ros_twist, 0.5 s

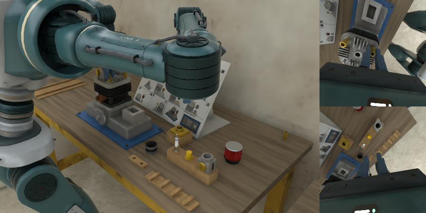R 322 -331 263, 1 0 -100, -60 -80 0, 22. L 313 32 227, 0 0 -100, -99 -12 0, 13. Base. Camera -237 -821 619, 61 65 -46, 73 -69 0

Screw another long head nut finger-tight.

right_twist: {linear: {x: 0.000, y: 0.000, z: 0.000}, angular: {x: 0.00, y: 0.00, z: 0.00}}
right_gripper: {position: 0.022}
left_twist: {linear: {x: 0.001, y: -0.002, z: 0.000}, angular: {x: 0.00, y: 0.00, z: -0.13}}
left_gripper: {position: 0.027}
cmd_vel: {linear: {x: 0.000, y: 0.000}, angular: {z: 0.000}}
